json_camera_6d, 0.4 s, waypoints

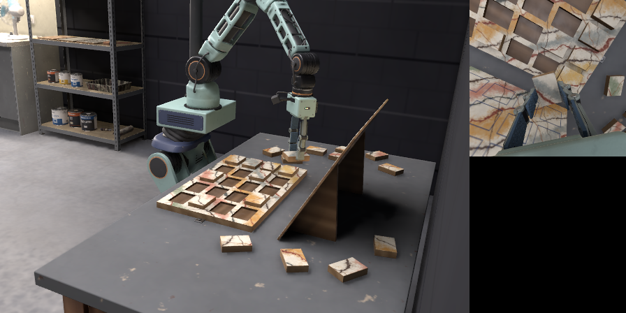R 202 -20 1508, -5 94 33, -27 -33 90, 50. Base. Camera 599, 4 -94 -33
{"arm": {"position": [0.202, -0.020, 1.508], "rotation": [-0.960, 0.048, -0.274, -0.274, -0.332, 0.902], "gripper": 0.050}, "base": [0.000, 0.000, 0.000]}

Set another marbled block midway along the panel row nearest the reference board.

{"arm": {"position": [0.127, 0.020, 1.442], "rotation": [-0.558, 0.250, -0.791, -0.828, -0.220, 0.515], "gripper": 0.045}, "base": [0.000, 0.000, 0.000]}
